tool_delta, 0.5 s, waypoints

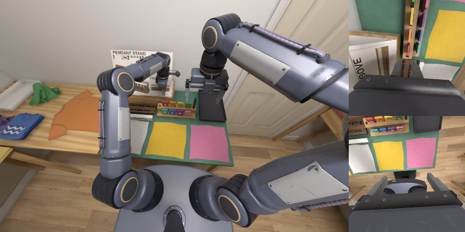R 110 337 316, 0 100 0, 100 0 -9, 110. L -71 554 587, -3 100 1, -9 0 -100, 25. Base. Head 5 55. Camera 759, 0 82 57, 100 0 0

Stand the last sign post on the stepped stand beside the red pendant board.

R500500500 L305495510499470500500 B500500500 E500500
